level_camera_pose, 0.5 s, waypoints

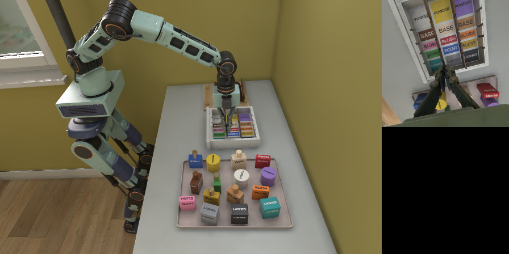R 78 679 769, 1 100 -1, 100 -1 -4, 3. Base. Camera 1589, -6 65 76, 100 10 0
R519670442501600499600499496003 B500500500

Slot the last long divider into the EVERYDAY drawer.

R520673442501600499600499496000
